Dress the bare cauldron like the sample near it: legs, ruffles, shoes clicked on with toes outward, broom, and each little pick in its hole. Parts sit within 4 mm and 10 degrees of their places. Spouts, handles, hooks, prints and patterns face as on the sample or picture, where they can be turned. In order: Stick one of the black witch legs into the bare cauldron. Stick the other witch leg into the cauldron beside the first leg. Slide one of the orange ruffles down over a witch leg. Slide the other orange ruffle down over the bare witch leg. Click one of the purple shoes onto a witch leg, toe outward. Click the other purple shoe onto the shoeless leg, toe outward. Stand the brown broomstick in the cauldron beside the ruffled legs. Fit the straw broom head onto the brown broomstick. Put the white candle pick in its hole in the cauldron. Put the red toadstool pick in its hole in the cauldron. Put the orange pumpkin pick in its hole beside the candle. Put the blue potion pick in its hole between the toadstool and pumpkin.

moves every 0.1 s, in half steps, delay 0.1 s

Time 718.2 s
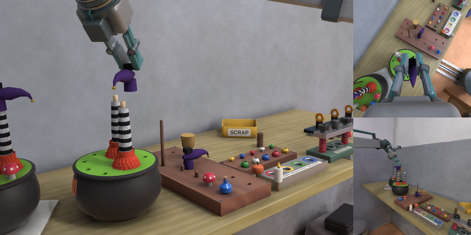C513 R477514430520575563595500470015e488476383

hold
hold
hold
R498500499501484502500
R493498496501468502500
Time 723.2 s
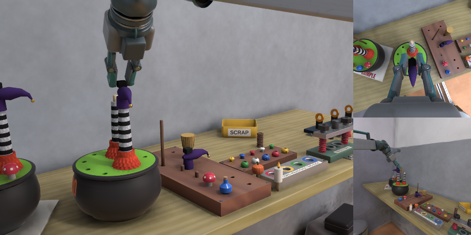C513 R474521429476575562593500536031e509483381

hold
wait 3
R497500511498506501500
R495500526498516499500
R495500547496528499500
R497502566495538497500
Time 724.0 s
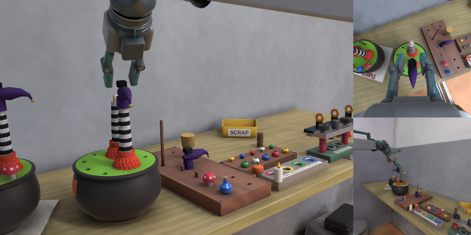C513 R473521431479575562595501531033e506483384

R506502575493544498500
R515504579493548498500
R526504574492550500500
R531506564494550500500
R535514556494550500500
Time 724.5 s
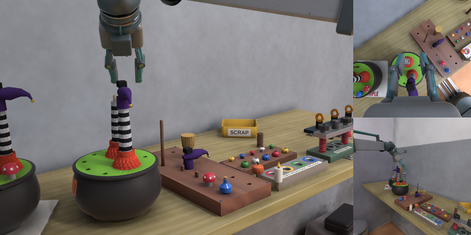C513 R475522445499578562600501502034e497481398

R536522550492550500500
R538532545492550500500
R539542541492550502500
R543554539492550502500
R545566539494550502500
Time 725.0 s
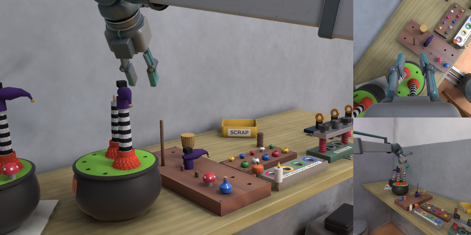C513 R483527454518582555595500468034e493485411

R546576536494550502500
R548584534495550504500
R547588532493548504500
R545586531493548504500
R541586527493548504500
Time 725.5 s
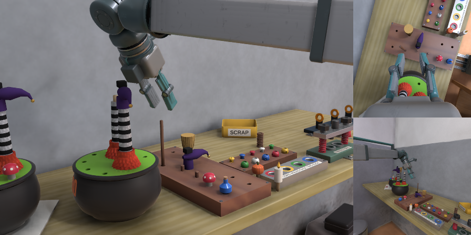C513 R492543461533584543579500439034e493498424

R538580524495548506500
R533568519495540506500
R525552513497532503500
R515530508
R507516504
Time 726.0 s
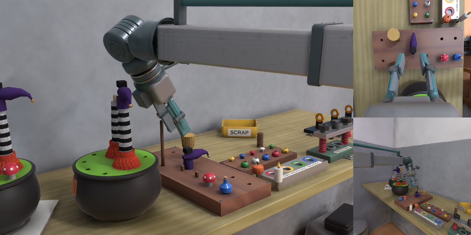C513 R498556466540587529559500419034e495508434

R502506501
hold
hold
hold
R505510503
R511522507
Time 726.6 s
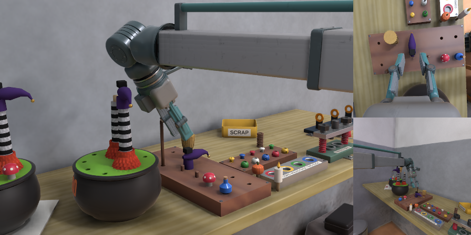C513 R499558466541587528557500418034e495509434

R520538513
R524548516
R524546516
R519538513
R513526509
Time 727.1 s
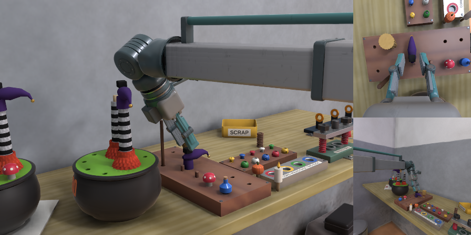C513 R503566469541587528557500418034e499516436

hold
hold
R500500500500500500467
hold
hold
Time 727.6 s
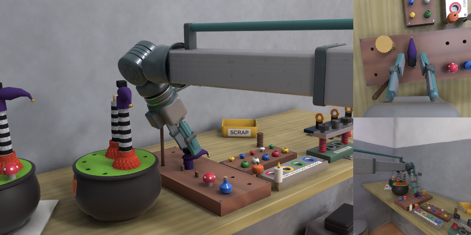C513 R504567469541587528557500418031e500518437

hold
hold
hold
hold
hold
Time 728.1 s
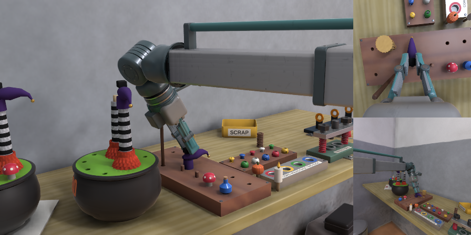C513 R504567469541587528557500418015e499518437

R500488500
R500474500
R495452497500492500500
R490434495500482500500
R485418490500470500500
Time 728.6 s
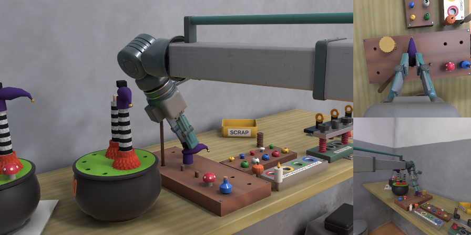C513 R504563469541587529558500419015e499515437

R480408487500460500500
R474402483500454500500
R469400480500452500500
R464400477501452502500
R462404476501452502500
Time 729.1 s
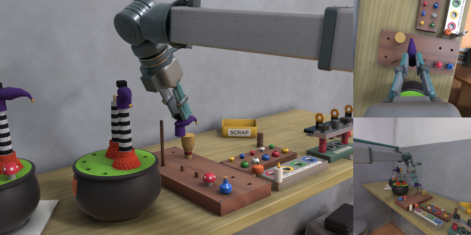C513 R498543466530587540580500440015e501495427

R459410473500450500500
R456418471502450499500
R453424468502450499500
R450430465500450500500
R447436462500450500500
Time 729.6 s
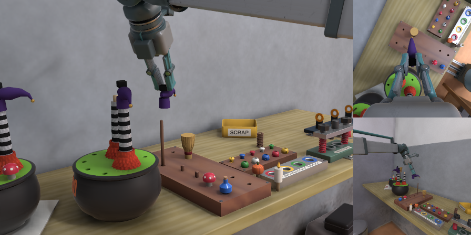C513 R489526460515587548595500470015e501481418

R446442460500450500500
R438446454500452500500
R433450449501454502500
R430458446500454500500
R433466449501452502500
